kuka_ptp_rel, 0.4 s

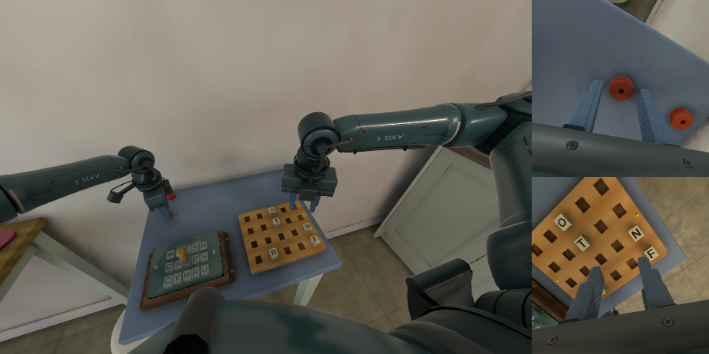R joints 104 54 -102 128 -89 86 -82, 366 -200 142, 7 -4 -100, -43 -90 1, 40. L joints 87 29 -104 72 -88 75 -32, 557 183 27, 0 1 -100, 96 26 0, 39. Torso joints 379. Base. Camera 110 -25 495, 72 -22 -65, -29 -96 0

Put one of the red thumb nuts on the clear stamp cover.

R: PTP_REL {A1 -0.02, A2 0.03, A3 -0.01, A4 -0.02, A5 -0.01, A6 -0.01, A7 -0.05}
L: PTP_REL {A1 -0.67, A2 -0.36, A3 -0.13, A4 -0.70, A5 -0.25, A6 -0.56, A7 -0.24}
L: GRIP(36.7)
